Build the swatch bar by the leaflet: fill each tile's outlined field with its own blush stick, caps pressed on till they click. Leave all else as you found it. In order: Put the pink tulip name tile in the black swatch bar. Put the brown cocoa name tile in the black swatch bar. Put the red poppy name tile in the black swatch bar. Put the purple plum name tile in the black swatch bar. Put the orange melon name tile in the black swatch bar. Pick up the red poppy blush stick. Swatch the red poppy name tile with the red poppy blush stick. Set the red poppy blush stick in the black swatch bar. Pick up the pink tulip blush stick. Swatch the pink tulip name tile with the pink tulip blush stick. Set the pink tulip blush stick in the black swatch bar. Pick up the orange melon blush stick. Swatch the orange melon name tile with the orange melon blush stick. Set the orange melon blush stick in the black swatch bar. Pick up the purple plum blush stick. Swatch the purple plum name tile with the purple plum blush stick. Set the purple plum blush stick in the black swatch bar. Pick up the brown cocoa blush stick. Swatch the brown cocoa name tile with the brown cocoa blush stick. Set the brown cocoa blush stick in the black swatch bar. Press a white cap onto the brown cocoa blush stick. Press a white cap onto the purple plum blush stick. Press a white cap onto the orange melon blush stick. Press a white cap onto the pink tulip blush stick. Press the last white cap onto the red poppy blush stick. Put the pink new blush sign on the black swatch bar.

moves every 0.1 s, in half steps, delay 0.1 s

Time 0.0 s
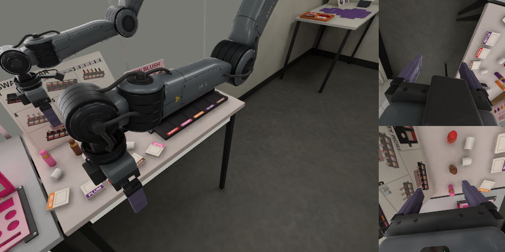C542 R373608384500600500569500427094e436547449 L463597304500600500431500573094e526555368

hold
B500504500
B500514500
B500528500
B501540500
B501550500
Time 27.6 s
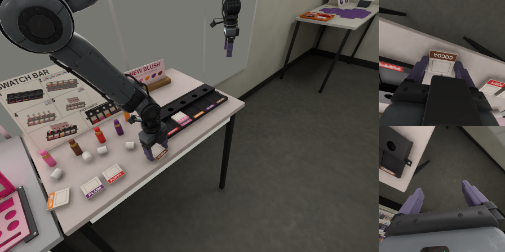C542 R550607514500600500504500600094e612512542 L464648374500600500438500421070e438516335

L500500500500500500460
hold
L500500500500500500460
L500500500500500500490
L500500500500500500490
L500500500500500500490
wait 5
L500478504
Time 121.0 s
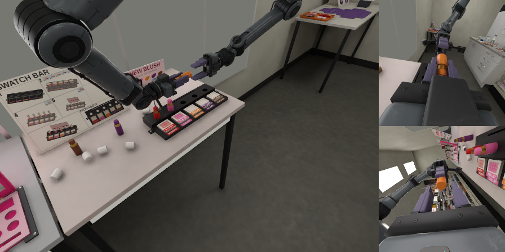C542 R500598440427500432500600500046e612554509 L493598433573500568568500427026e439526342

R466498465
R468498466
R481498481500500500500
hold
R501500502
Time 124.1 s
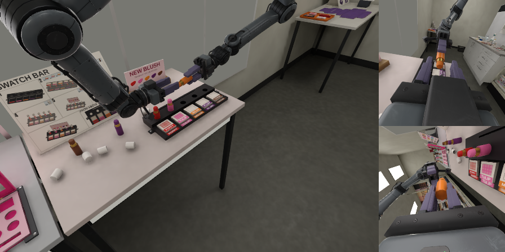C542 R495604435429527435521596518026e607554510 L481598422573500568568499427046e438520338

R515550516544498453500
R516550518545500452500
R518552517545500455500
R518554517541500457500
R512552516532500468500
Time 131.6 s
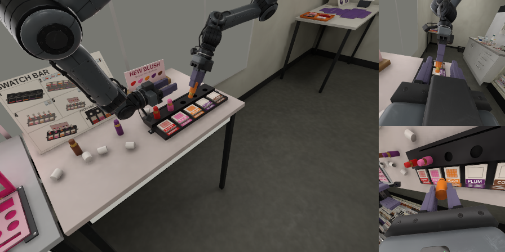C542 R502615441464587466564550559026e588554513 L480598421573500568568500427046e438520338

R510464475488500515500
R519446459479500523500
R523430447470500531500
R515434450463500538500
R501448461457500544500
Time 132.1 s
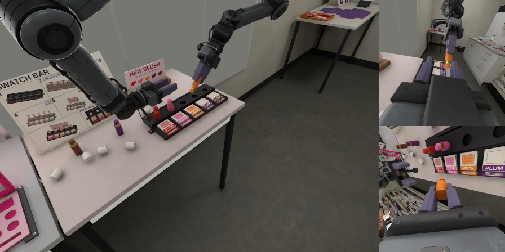C542 R506600430445566449549575544026e605552513 L480598421573500568568500427046e438520338

R484468479455500548500
R470486498456500550500
R458500515458500546500
R451506527464500540500
R460508526472500530500
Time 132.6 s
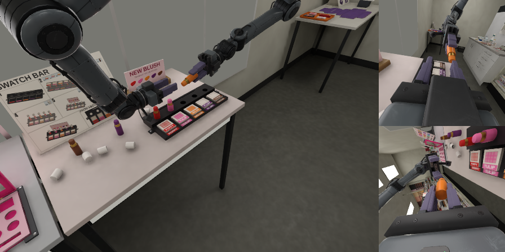C542 R497597430428513432509599509026e610555508 L480598421573500568568500427046e438520338

R471506521481500519500
R486504511491502508500
hold
R502500499500500500500
R500500500
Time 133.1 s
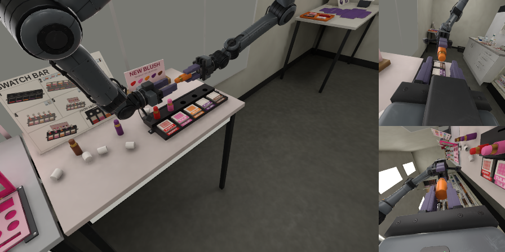C542 R493598433427501432500600501026e607557505 L480598421573500568568500427046e438520338

L502500503
L513500513500498500500
L529498527
L541498538
L544500543
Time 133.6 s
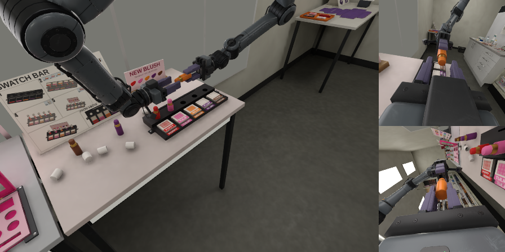C542 R493598433427501432500600501026e606557506 L486598427573500568568500427046e439522339

L538500537e501518516
L530500528e499512513
L515500516e500506507
L505500504
hold
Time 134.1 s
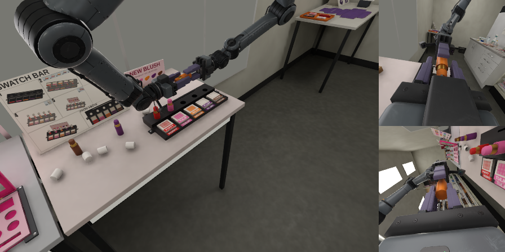C542 R493598433427501432500600501026e606557506 L493598433573500568568500427046e439526342

L499500498501498502460
L500500500501500502460
L500500500500500500460
hold
L500500500500500500464
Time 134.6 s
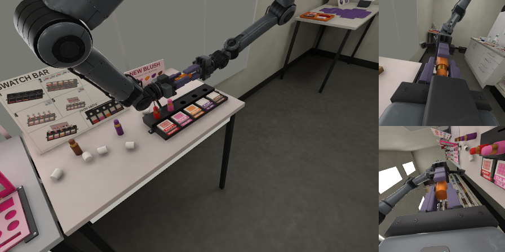C542 R493598433427501432500600501026e606557506 L492598433573500569569500427027e440526342

R500500500498500501500
hold
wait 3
R502500499500500500520
hold
hold
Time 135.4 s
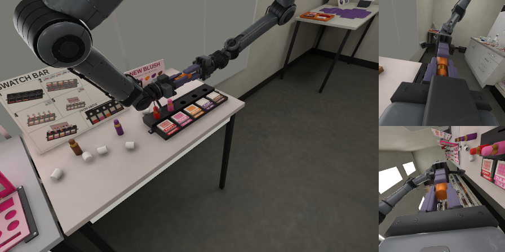C542 R493598433427501432500600501026e607557505 L493598433573500569569500427026e439525342

R500500500
hold
hold
R507500507
R520500520
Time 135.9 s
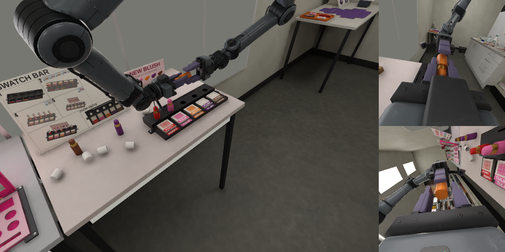C542 R494598434427500432500600500046e607557506 L492598433573500569569500427026e440526342

R538500537 L501504502495500503500
R555500553 L500512507487500513500
R555500553 L500522514477500524500
R541500542 L500532522467500533500
R524498523 L499538524459500540500
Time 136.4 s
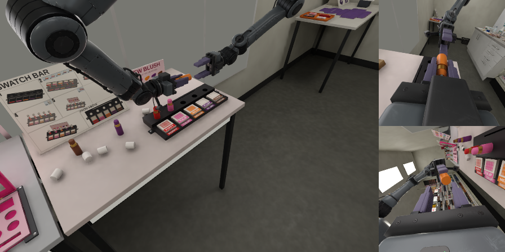C542 R507598446427501432500600500046e618550512 L493603436570523567569500428026e437522342

R508500509 L496540524455500545500
R501500502 L493542523455500548500
L492542521455500548500
L492540521454500546500
L490538521452500547500e482534587
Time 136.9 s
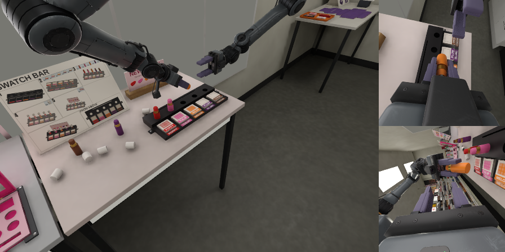C542 R508598447427500432500600500046e619549513 L491614442548575545569500428026e433523351

L490536521453500549500
L489534519453500549500
L489538516454500546500
L487546518459500543500
L491546515468500532500
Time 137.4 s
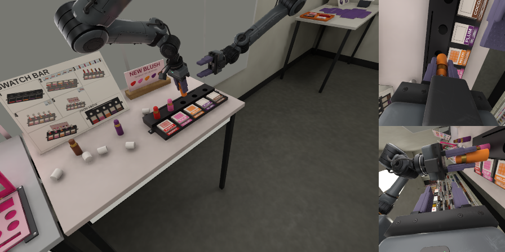C542 R508598447427500432500600500046e619549513 L488625447508599507569500427026e436536388

L497544507483500518500
L499534498
L501516497
hold
hold
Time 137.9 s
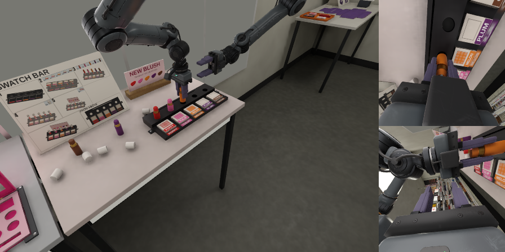C542 R508598447427500432500600500046e619549513 L488632449499600500569501427026e440540396

hold
L502506499
L502512499497500499500
L503520501
L501526502
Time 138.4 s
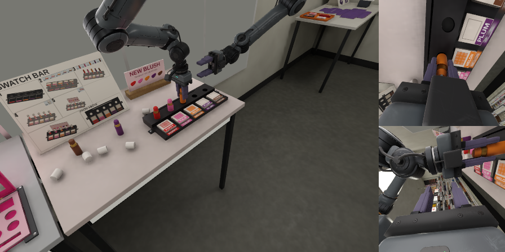C542 R508598447427500432500600500046e619549513 L488635448500600499569499427026e441541396

L500528500
L500526500
L500516500e499500503
hold
hold
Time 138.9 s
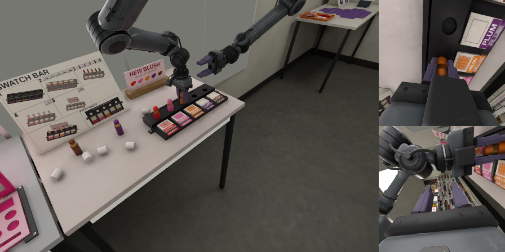C542 R508598447427500432500600500046e619549513 L488639448500600499569500427026e442542397

hold
L500504500500500500519
hold
hold
hold
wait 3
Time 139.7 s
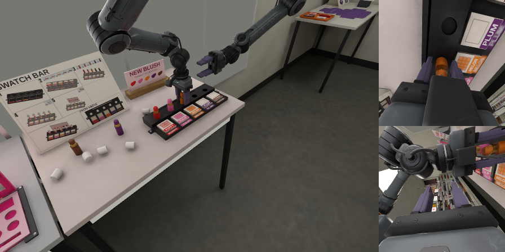C542 R508598447427500432500600500046e619549513 L488640448500600499569500427045e442542397

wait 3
L500476500
L499452498500500500503
L490430495
L477418486500502500500e457446506
R500500500 L447438465500508500500e438420488
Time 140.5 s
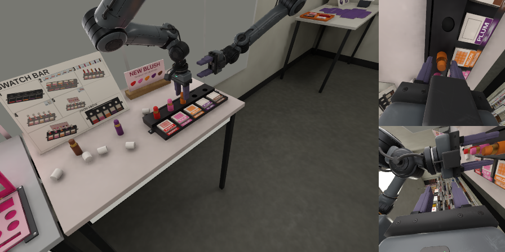C542 R508598447427500432500600500046e619549513 L487627448500600500569500427048e436535397

L416466447500512500500e442424442
L403484434497514499500
L402494432499514498500
L400498433500514500500
L398496433500514500500
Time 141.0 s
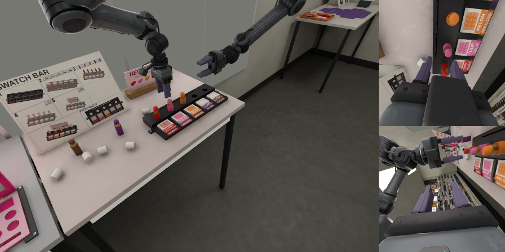C542 R508598447427500432500600500046e619549513 L462620432500600499559500419048e425518374

L397496435502514499500
L397496435502514499500
L398496433500514500500
L400500433500514500500
L408508438500514500500
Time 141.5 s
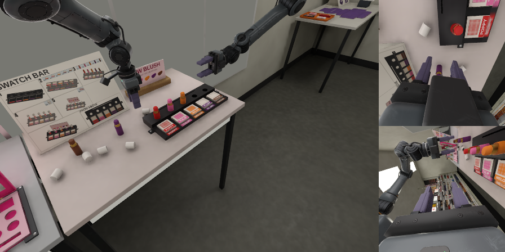C542 R508598447427500432500600500046e619549513 L431619412501600500546500411048e426506352

L418516446500512500500
L448530467500508500500
L480538487
L498526497
hold
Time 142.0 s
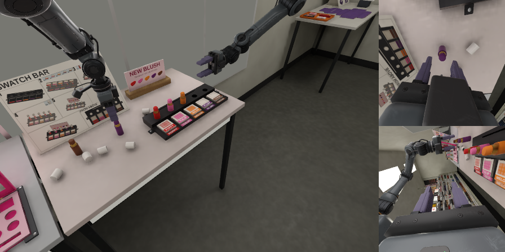C542 R508598447427500432500600500046e619549513 L419626404501600500541499409048e426506350

hold
hold
L501520502
L501540502501502502500
L503550501
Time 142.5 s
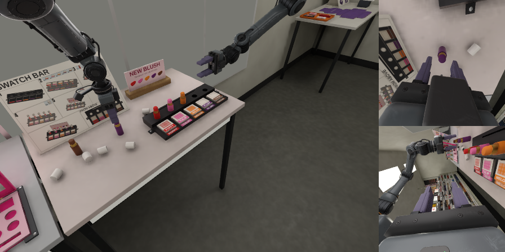C542 R508598447427500432500600500046e619549513 L418629404500600500541500409048e427509352

L500554500
L500550500
L500538500
L500520500
L500506500
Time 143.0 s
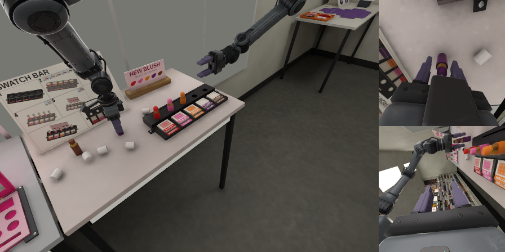C542 R508598447427500432500600500046e619549513 L419642404500600500540500408048e427515356

hold
L500500500500500500460
L499500498500500500460
L500500500500500500460
L500500500500500500460
L500500500500500500469
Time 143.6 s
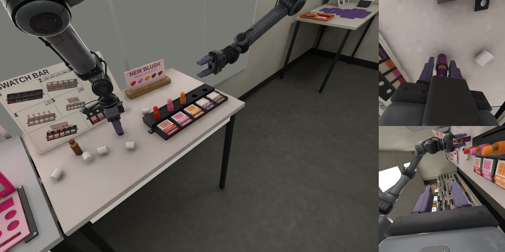C542 R508598447427500432500600500046e619549513 L419642404500600500540500408028e427515356

hold
hold
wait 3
R501502502 L501478502
R505504504 L507454503501500497500e494468483
R506506506 L521428510505498490500
